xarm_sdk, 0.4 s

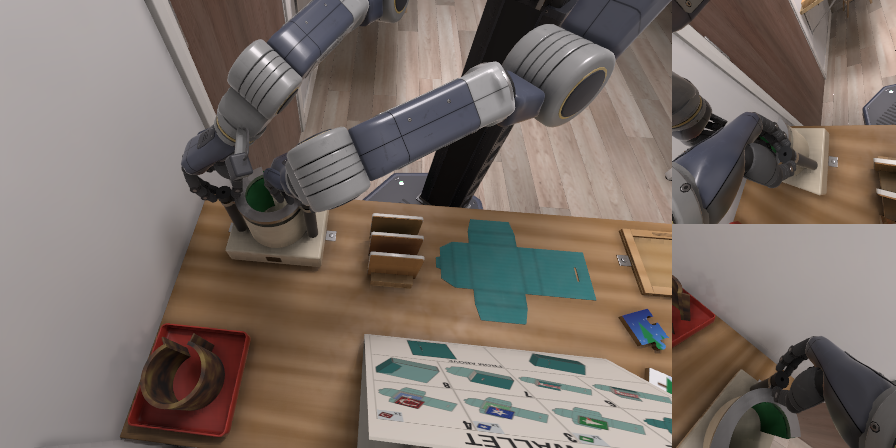R 616 -124 169, 0 0 -100, 72 -70 0, 22, tips 14 28 124, 24 65 125, 6 65 125, -10 41 57, -21 41 52. L 522 -10 168, 0 0 -100, 24 97 0, 21, tips 16 -30 124, 21 -67 126, 4 -66 125, -12 -61 122, -28 -63 109. Base. Camera 706 260 640, -34 -37 -86, -72 70 -2
right.set_servo_cartesian([616.4, -124.1, 169.2, -179.9, 0.0, 45.8])
right.set_gripper_position(197)
right.move_thumb(14.3, 27.6, 124.1)
right.move_index(23.7, 64.6, 125.2)
right.move_middle(5.8, 65.2, 125.2)
right.move_ring(-9.6, 41.0, 57.4)
right.move_little(-21.5, 40.8, 52.2)
left.set_servo_cartesian([521.7, -10.4, 168.4, -179.8, -0.1, 165.9])
left.set_gripper_position(189)
left.move_thumb(15.6, -30.1, 124.0)
left.move_index(21.3, -66.7, 125.5)
left.move_middle(4.1, -66.1, 125.5)
left.move_ring(-12.4, -61.2, 122.0)
left.move_little(-27.8, -63.4, 108.9)
base.move(0.0, 0.0, 0.0)

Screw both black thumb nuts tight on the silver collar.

right.set_servo_cartesian([616.3, -124.3, 168.2, -179.8, 0.1, 51.9])
right.set_gripper_position(177)
right.move_thumb(14.9, 28.1, 124.0)
right.move_index(23.6, 64.7, 125.6)
right.move_middle(5.8, 65.3, 125.1)
right.move_ring(-9.5, 41.3, 57.8)
right.move_little(-21.4, 40.6, 53.3)
left.set_servo_cartesian([521.7, -10.3, 168.7, -179.8, -0.2, 172.0])
left.set_gripper_position(178)
left.move_thumb(14.9, -30.7, 123.5)
left.move_index(21.5, -66.4, 125.9)
left.move_middle(4.4, -65.7, 125.4)
left.move_ring(-12.4, -61.1, 122.0)
left.move_little(-27.7, -63.3, 109.0)
base.move(0.2, 0.0, 0.0)
